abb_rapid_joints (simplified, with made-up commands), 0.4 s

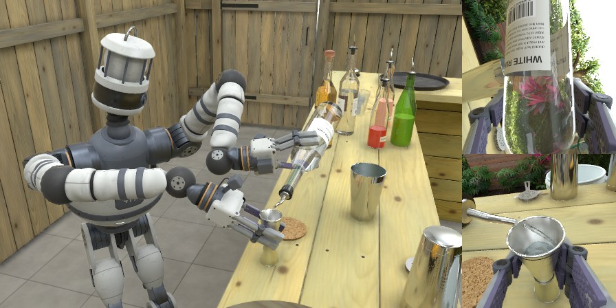R joints 125 6 83 64 -96 -30 -146, 632 136 78, 64 64 -42, 65 -74 -13, 36. L joints 163 17 32 106 -130 -101 18, 534 324 187, 58 80 14, 15 -27 95, 71. Torso joints 397. Camera 1234 -363 594, -77 50 -40, 54 84 0
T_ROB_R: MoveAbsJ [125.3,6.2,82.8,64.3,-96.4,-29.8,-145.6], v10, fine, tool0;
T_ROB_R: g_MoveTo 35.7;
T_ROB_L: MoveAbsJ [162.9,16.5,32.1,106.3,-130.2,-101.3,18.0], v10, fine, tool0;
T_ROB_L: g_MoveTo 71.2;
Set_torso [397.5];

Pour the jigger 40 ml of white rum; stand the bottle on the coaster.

T_ROB_R: MoveAbsJ [125.4,6.3,82.8,64.6,-96.6,-29.8,-145.4], v10, fine, tool0;
T_ROB_R: g_MoveTo 32.0;
T_ROB_L: MoveAbsJ [159.6,18.9,34.8,107.2,-130.0,-103.5,26.6], v80, fine, tool0;
T_ROB_L: g_MoveTo 61.5;
